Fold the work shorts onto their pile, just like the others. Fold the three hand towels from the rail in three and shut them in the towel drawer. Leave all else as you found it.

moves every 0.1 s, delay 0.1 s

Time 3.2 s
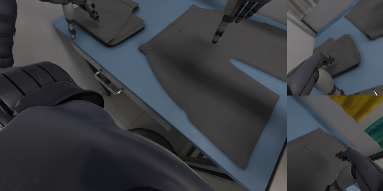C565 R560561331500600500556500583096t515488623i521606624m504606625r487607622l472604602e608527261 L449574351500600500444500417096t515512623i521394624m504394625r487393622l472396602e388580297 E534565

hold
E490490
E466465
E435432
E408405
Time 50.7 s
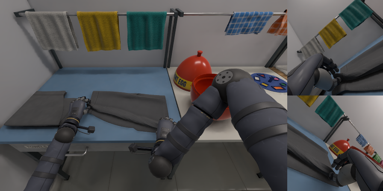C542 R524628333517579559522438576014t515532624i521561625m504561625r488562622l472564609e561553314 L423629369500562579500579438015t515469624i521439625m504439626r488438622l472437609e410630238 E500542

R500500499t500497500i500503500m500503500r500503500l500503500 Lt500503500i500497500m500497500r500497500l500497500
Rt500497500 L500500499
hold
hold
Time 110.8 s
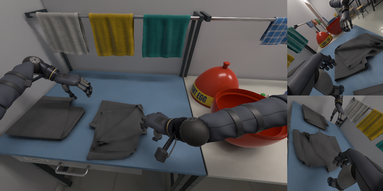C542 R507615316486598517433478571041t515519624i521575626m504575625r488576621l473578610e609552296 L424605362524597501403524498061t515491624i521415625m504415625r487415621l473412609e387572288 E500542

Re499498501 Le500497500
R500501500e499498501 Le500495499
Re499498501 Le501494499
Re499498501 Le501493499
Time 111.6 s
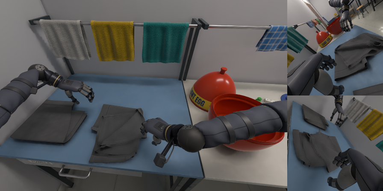C542 R507624316486598517433478571041t515519624i521575626m504575625r488576621l473578610e608559297 L424615362524597500403524498061t515491624i521415625m504415625r487415621l473412609e388577288 E500542

Re498495500 Le503488500
Re498495499 Le503487500
Re499496499 Le503489500
R500500500e499496499 L500499500e503491500
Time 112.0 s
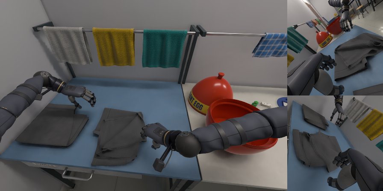C542 R507633316486598517433478571041t515519624i521575626m504575625r488576621l473578610e608566297 L424624362524597500403524498061t515491624i521415625m504415625r487415621l473412609e389580288 E500542

Re499497499 Le502492500
R500499500e499497499 L501499500e502494500
Le501497500
hold
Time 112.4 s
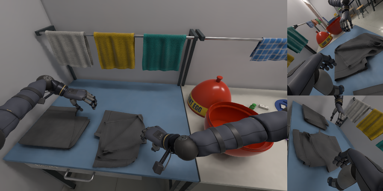C542 R507638316486598516433478571041t515519624i521575626m504575625r488576621l473578610e607569297 L424629362524597500403524498061t515491624i521415625m504415625r487415621l473412609e390581288 E500542

hold
hold
hold
Re496490505
Re489478511
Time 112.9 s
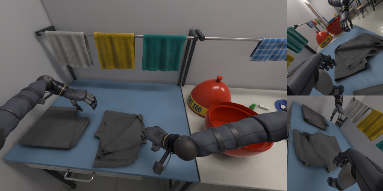C542 R507638316486598516433478571041t515519624i521575626m504575625r488576621l473578610e607569297 L424629362524597500403524498061t515491624i521415625m504415625r487415621l473412609e390581288 E500542

Re487472513
Re483471513
Re481471513 Le500500500
Re479473511
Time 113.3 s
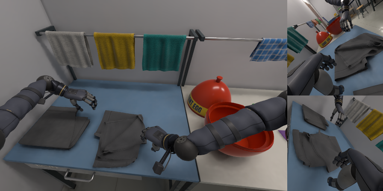C542 R507638316486598517433478571041t515519624i521575626m504575625r488576621l473578610e602558302 L424629362524597501403524498061t515491624i521415625m504415625r487415621l473412609e390581288 E500542

Re486481507
hold
hold
hold
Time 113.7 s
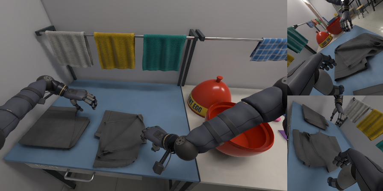C542 R507638316486598517433478571041t515519624i521575626m504575625r488576621l473578610e596550305 L424629362524597500403524498061t515491624i521415625m504415625r487415621l473412609e390581288 E500542

R498502500501503501500
R495505501502507501500e498521502
R493507502502511502500e497533501
R492509503503513503500e495537501
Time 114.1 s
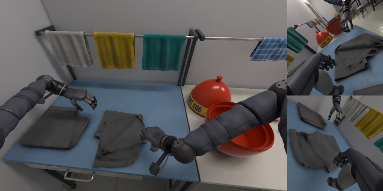C542 R506639317486597519439476576041t515519624i521575626m504575625r488576621l473578610e595554305 L424628362524597501403524498061t515491624i521415625m504415625r487415621l473412609e390581288 E500542

R492511504504513503500e488535502
R492512504504513503500
R491512507504514502500
R491512509504514501500
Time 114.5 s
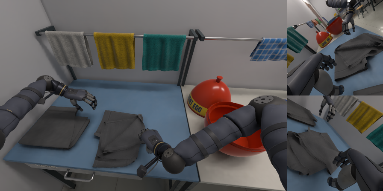C542 R502644319486595527457470585041t515519624i521575626m504575625r488576621l473578610e591570306 L424629362524597500403524498061t515491624i521415625m504415625r487415621l473412609e390581288 E500542

R492513511504513501500
R493512512504513502500r500499500l500499500
R494511511503511502500e482516500
R496508509502509501500
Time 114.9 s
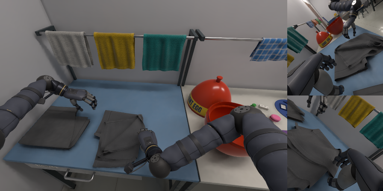C542 R499650324491593535476464590041t515519624i521575626m504575625r488575621l473577610e582581307 L424629362524597501403524498061t515491624i521415625m504415625r487415621l473412609e390581288 E500542

R498505505
R499501501501501500500
hold
hold
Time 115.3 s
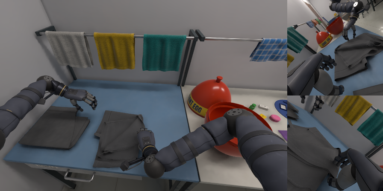C542 R498651326492593537481463591041t515519624i521575626m504575625r488575621l473577610e578584307 L424629362524597500403524498061t515491624i521415625m504415625r487415621l473412609e390581288 E500542

R501502500500501500500
R502504500500502500500t500501500i500499500r500499500
R502504500500503500500m500499500
R502505500500504500500i500499500m500501500r500498500l500498500
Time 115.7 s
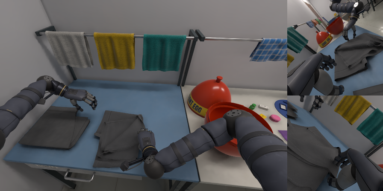C542 R499652326493593537483462591041t515519624i521574626m504575625r488575621l473577610e578585306 L424629362524597500403524498061t515491624i521415625m504415625r487415621l473412609e390581288 E500542

R503505502500504500500t500505499i500496499m500499500r500499500
R503505503500505500500t500503500i500497500m500497500r500498500l500499500
R502503503501504500500t500507499i500496499m500498500r500495500l500495500
R501501503503502500500t500501500i500498500m500497500r500497500l500499500
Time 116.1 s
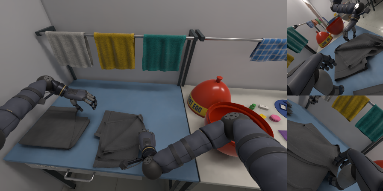C542 R500655327496593537489462592034t515523624i521571625m504573625r488573621l473575610e577588305 L424629362524597500403524498061t515491624i521415625m504415625r487415621l473412609e390581288 E500542

R501501505505501500500t500503500i500497500m500499500r500495500l500494500
R501501506505501501500t501511498i500493499m500496499r500496500e497501501
R501501506505500501500t502522493i500488497m500494498l500495499
R501501506506500500500t503531487i499483494m500490497r500497500l500496499
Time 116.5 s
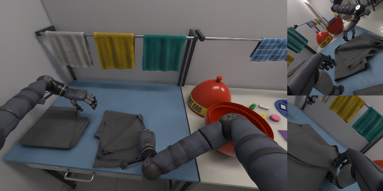C542 R500655329496590543491457590027t516528624i521567625m504571625r488568621l473570610e576589305 L424629362524597501403524498061t515491624i521415625m504415625r487415621l473412609e390581288 E500542

R501501504505500500500t502524490i499486496m500491498r500497500l500496500
R501501502504500501500i500490497m500493499r500496500l500496500
R501501501505500501500t502513495i500488497m500495500r500496500l500496500
R502501500505500500500t502514493i500486495m500495499r500495500l500496500
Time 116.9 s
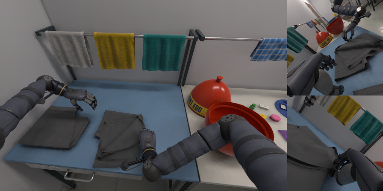C542 R501655331495586550491449586000t517547618i521559623m504561623r488563621l473564609e575590305 L424629362524597501403524498061t515491624i521415625m504415625r487415621l473412609e390581288 E500542

R501501500503500500500t502515493i499485495m500494499r500496500l500496500
R500502500502500500500t502517492i499484494m500494498r500496500l500496500
R500502498502500500500r500497500
R501502497t502518491i500483493m501494498r500497500l500498500
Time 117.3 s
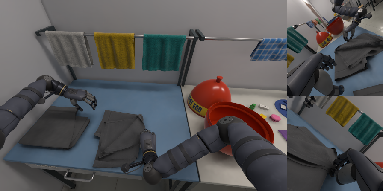C542 R501655331495584554491445583000t517547619i520559624m504559623r488558621l473559609e575591304 L424629362524597500403524498061t515491624i521415625m504415625r487415621l473412609e390581288 E500542

R500501498501500501500i500482493l500498500
R500501499t502518491m501493498
Ri499481493r500499500
Rt502519490r500499500l500499500
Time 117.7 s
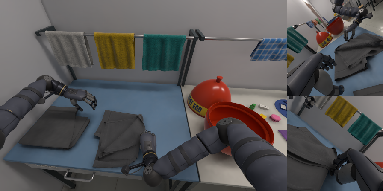C542 R501656331494583556492444583000t517547620i521559625m505558624r488555621l472557609e574593304 L424629362524597500403524498061t515491624i521415625m504415625r487415621l473412609e390581288 E500542

Ri498480492m500493497r500498500l500499500
Rt501521489l500498500
Rm500493497
Rr500499500
Ri498480492m500492497
hold
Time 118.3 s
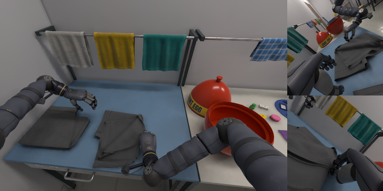C542 R501656331494583556492444583000t517547620i521559625m504558624r488553621l472555609e574593304 L424629362524597500403524498061t515491624i521415625m504415625r487415621l473412609e390581288 E500542

Ri499479492r500499500l500499500
Rt503522488
Ri499479491m501492496r500499500
R500497501499499499500m501491496r500499500l500499500
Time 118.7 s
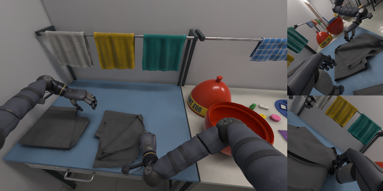C542 R501656331494583556492444583000t518547620i525557626m504557624r488552621l472554609e574593304 L424629362524597500403524498061t515491624i521415625m504415625r487415621l473412609e390581288 E500542

R499493501497497499500
R498490502496496499500i500478491e505485506
R498487503495496499500e505483506
R497486502494495499500e508482505
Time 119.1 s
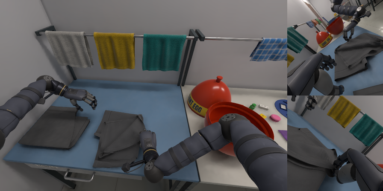C542 R500653331493586551487448585000t516547620i520558626m504557625r488551621l472553609e576589305 L424629362524597500403524498061t515491624i521415625m504415625r487415621l473412609e390581288 E500542

R497486502494495499500e508482505
R498487502495495499500t503523488e507483504
R498489502495495500500e507485503
R498492502497497500500
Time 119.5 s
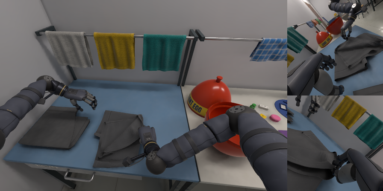C542 R499647332491590543480456587000t516547620i523557626m505557625r488551621l472553609e579581307 L424629362524597500403524498061t515491624i521415625m504415625r487415621l473412609e390581288 E500542

Rr500499500l500499500
R500498500m500490496
hold
hold
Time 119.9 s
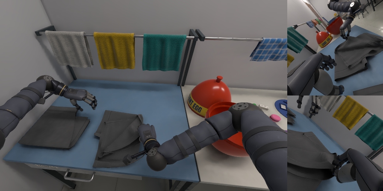C542 R499646332490590541478457588000t516548621i523558626m504557625r488551621l472552609e580579308 L424629362524597500403524498061t515491624i521415625m504415625r487415621l473412609e390581288 E500542

Rt503523487i497478490
R500498501499499500500 L499499500t500504500i500496500m500496500r500496500l500499500
R498494502497498499500 L497497500
R496489503496497499500 L495495500500499501500t500503500i500498500m500498500r500498500l500498500
R494486504495496498500 L494494499500498502500
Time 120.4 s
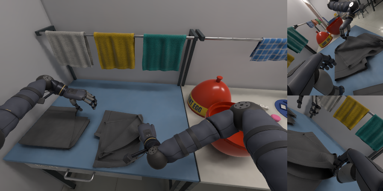C542 R498644333490591540477459588000t514548620i519558626m504557626r488550621l472552609e581577308 L423628362524597500403524498066t515493624i521412625m504412625r487412621l472411609e390581288 E500542

R492483507494495498500e500477505 L493493499500498502500t500499500i500502500m500501500
R490481509492494497500 L492492499500499502500m500501500l500501500
R488481511491493497500 L490491500500499503500m500501500r500501500l500499500
R485482512491493497500 L490490500500498503500m500501500l500500499
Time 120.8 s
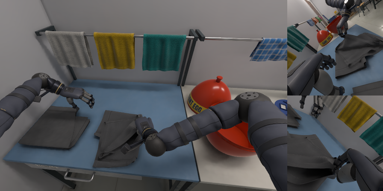C542 R495638335491595530469469590000t514548620i519558626m504557626r488550621l472552609e581568310 L420625362521598501402521496066t515494624i521413625m504412625r487412621l473411609e388579287 E500542

R483484514492493497500 L490490499500498502500l499497499
R482486515494492498500e489479504 L490490499500498502500
R480487516496492498500e486480504 L490489499499498503500t500501500i500499500m500499500r500499500l499496499e498497500
R478488517496492498500e482482504 L491489499499499503500e497492499
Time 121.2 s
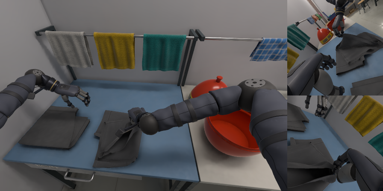C542 R488631341492598517458481589000t514548620i519558626m504558626r488550621l472552609e578558312 L415621362517599502402517493065t515493624i521413625m504413625r487413621l473413610e386576285 E500542

R476490519496492498500 L491490500500499503500t500502500i500498500m500498500r500498500l500496499
R476492520496492498500 L490489500500499503500
R475494519496492498500 L490490499500499502500
R476497519497493498500 L491492498500498502500
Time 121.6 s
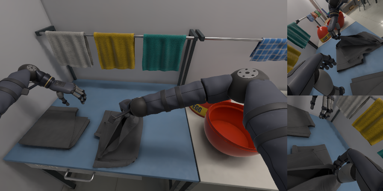C542 R477627349494599510447488584000t514548620i519558626m504558626r488550621l472552609e568551314 L411616362512599501401512491068t515495624i521412625m504412625r487411621l472409609e385573285 E500542

R476502519497493498500 L492493498499498503500
R476507519497494498500e468504501 L492493499
R476512519498494498500e469513500 L492493499500499502500
R477514518498494498500e473527499 L492494499500498502500
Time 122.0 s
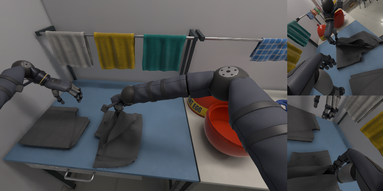C542 R467627357497600504438495578000t514548620i519558626m504558626r488550621l472552609e556551314 L407613361509600501401509489069t515495624i521411625m504411625r487411621l473409609e383571284 E500542

R480516516498494498500e477535497 L494495499500498502500
R483516514498495498500e479534494 L496496500500499502500
R485516512499496499500e478529493 L498497500500499502500
R486517510500496500500e478527492 L498498500
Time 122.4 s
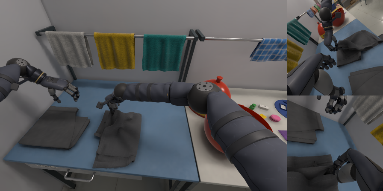C542 R457634364500600500431500572000t514548620i519558626m504558626r488550621l472552609e544564313 L404611361506600501401506486069t515495624i521411625m504411625r487411621l473409609e382570283 E500542

R487518509501496500500e478525490 L498497500
R489518508501497500500e478523489 L499498500
R491517507501498500500e479521488 L499499500500499501500
R493515505501498500500
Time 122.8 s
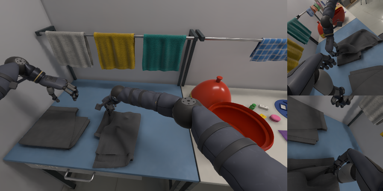C542 R452642368500600500427500568000t514548620i519558626m504558626r488550621l472552609e534575308 L403610361505600501401505486069t515495624i521411625m504411625r487411621l473409609e382569283 E500542

R495513503501498500500
R497510502500498500500 L500499499
R498507501
hold
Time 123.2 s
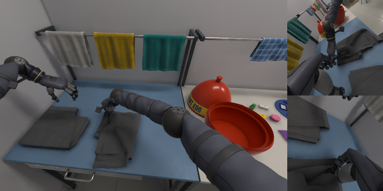C542 R449648370500600500425501566000t514548620i519558626m504558626r488550621l472552609e527580304 L403610361504600501401504485069t515495624i521411625m504411625r487411621l473409609e382569283 E500542

hold
hold
hold
R500500500501500501500t505520490i501479492m501490495
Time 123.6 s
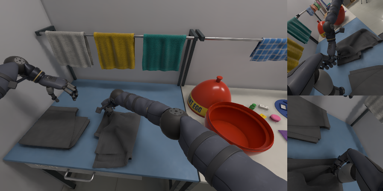C542 R449649370500600500425500566000t514548620i519558626m504558626r488550621l472552609e526581304 L403609361504600501401504485069t515495624i521411625m504411625r487411621l473409609e382569283 E500542

R500501500t503507497i501488495m501495497r500504500l500504500
R500503500501500501500t501492503i500498499m500500499r500508500l500506500
R499503500502500502500t500486504i498502499m500502499r500508500l500508500
R499502501502500503500t501481504i499505499m500505499r500509500l500507500
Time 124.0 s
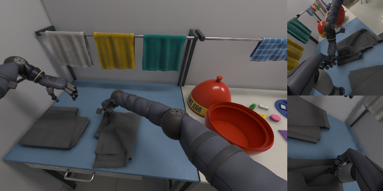C542 R449650370499600501425498566000t514545622i521558626m504558625r488556621l472557609e527581304 L403609361504600501401504485069t515495624i521411625m504411625r487411621l473409609e382569283 E500542

R498502501502500503500t501485502m500504500r500504500l500505500
R497501501502500503500t500490501i500506500m500505501r500505500l500506500
R495500501503499503500t500497500m500503500r500504500l500506500
R492499502504498504500
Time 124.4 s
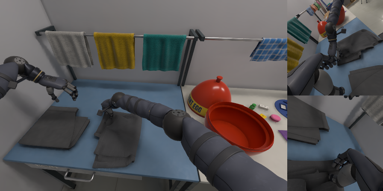C542 R447650370494600505425492566021t515527625i521563625m504563625r488563621l472564609e528583304 L403609361504600501401504485069t515495624i521411625m504411625r487411621l473409609e382569283 E500542

R490498502504498504500i500502500m500502500r500503500l500503500
R489498502504498505500
R489497502504497505500t500499500i500502500m500502500r500502500l500502500
R494496501503498504500m500502500
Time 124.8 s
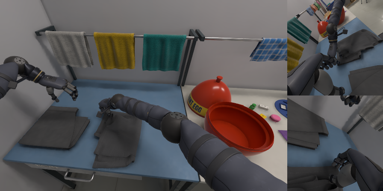C542 R443650372487599510423483562023t515528624i521566625m504565625r488566621l472568609e527584303 L403609361504600501401504485069t515495624i521411625m504411625r487411621l473409609e382569283 E500542

R498494500502498503500t500497500i500503500m500503500r500503500l500503500
R500490499
R501485497500499500500t500496500i500503500m500503500r500503500l500503500
R501483496500498500500i500502500r500502500
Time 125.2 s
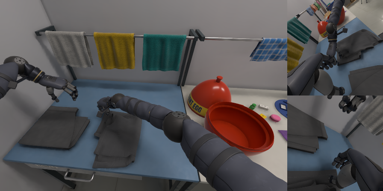C542 R441647372483598513423479560028t515526624i521568625m504568625r488569621l472571609e528584303 L403609361504600501401504485069t515495624i521411625m504411625r487411621l473409609e382569283 E500542

R501483495t500497500i500502500m500503500r500502500l500502500
R501485496500499500500i500502500
R501488497t500499500m500501500r500501500
R501493498
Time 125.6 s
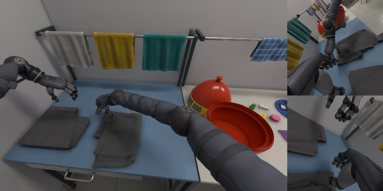C542 R441639370483598513421479558034t515522624i521571625m504572625r488571621l472573609e534581307 L403609361504600501401504485069t515495624i521411625m504411625r487411621l473409609e382569283 E500542

R501498499
hold
hold
R506495496500498499500t500499500i500501500m500501500r500502500l500502500
R513490491499497498500t500496500i500504500m500504500r500504500l500504500
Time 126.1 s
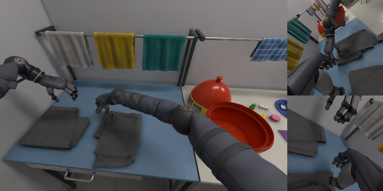C542 R442638369483598512421479558034t515522624i521571625m504572625r488572621l472573609e535581307 L403609361504600501401504485069t515495624i521411625m504411625r487411621l473409609e382569283 E500542

R521486486498496498500e532488510
R526483482498494498500t500496500m500503500r500503500l500503500
R530482479498493497500t500496500i500503500m500503500r500504500l500504500
R532482477497492496500t500496500i500503500m500503500l500504500
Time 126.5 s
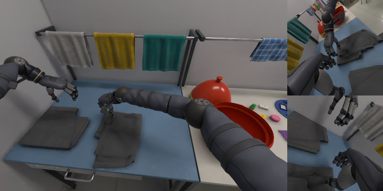C542 R450633364486598510417482553042t515519624i521575625m504575625r488576621l472577609e548577311 L403610361504600501401504485069t515495624i521411625m504411625r487411621l473409609e382569283 E500542

R533485476497492496500t500495500i500505500m500505500r500505500l500505500
R533489476498492496500t500497500m500503500r500503500
R533494475498493497500t500495500i500505500m500505500r500505500l501503500e537492498
R534498475498493499500t500497500m500503500r500503500l500503500e539494495
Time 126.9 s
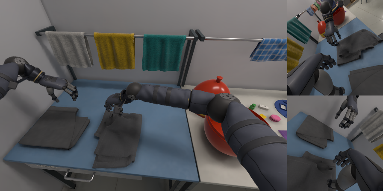C542 R465626353490599506411489543051t515514624i521580625m504580625r488581621l472583609e565572312 L403610361504600501401504485069t515495624i521411625m504411625r487411621l473409609e382569283 E500542

R534500474499493500500t500494500i500505500m500506500r500505500l500505500
R534501474500494501500t500497500i500503500m500503500r500503500
R534502473499494501500t500494500i500505500m500505500r500505500l501502500
R534502473499494501500t500497500l500503500
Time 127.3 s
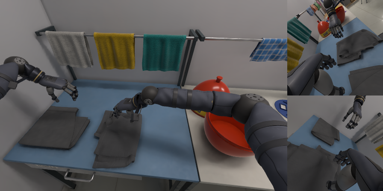C542 R479626342490599504407489535061t515509624i521585625m504585625r488585622l472588609e583571309 L403610361504600501401504485069t515495624i521411625m504411625r487411621l473409609e382569283 E500542

R534503473500494501500t501494500i500505500m500505500r500505500l500505499
R534504473500494501500t501496500l500503499
R532505475500494501500t500495500i500505500m500505500r500505500l500504499e532498481
R529506477500495501500r500504500
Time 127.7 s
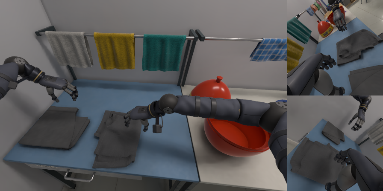C542 R494627330488599504404487526072t515503625i521590625m504590625r487591622l472592608e600572301 L403610361504600501401504485069t515495624i521411625m504411625r487411621l473409609e382569283 E500542

R523505481500496501500t500497500i499503500m500503500l500505498
R517504486499497500500l500502499
R509503493499498500500i500501500r500501500
hold
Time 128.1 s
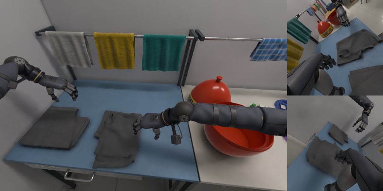C542 R505629322486599503403486520079t515500625i521594625m504594625r487594622l472596607e610572294 L403610361504600501401504485069t515495624i521411625m504411625r487411621l473409609e382569283 E500542

hold
hold
R498500499i500499500r500499500 L508500500
R496501498t500506501i500497501m500498500r500497500l500498501 L517501501499501501500t500499500i500501500m500501500l499500500
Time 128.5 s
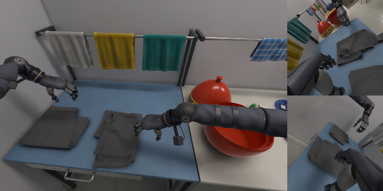C542 R506630321486599503403486519080t515499625i521594625m504594625r487595622l472595607e611572293 L403610361504600501401504485069t515495624i521411625m504411625r487411621l473409609e382569283 E500542

R495503497500499500500t500503500i500497500 L525503501499503501500l499500500
R494504496t500507501i500496501r500496500l500496502 L531504502500503501500t500498500i500502500r500501500l500501500
R492505496500499500500t500500499i500499499m500497500 L537506502500503501500i500501500m500501500
R491505495500499500500t500503500i500499500m500498500r500496500l500497501 L541507501500504500500t500498500i500502500r500502500
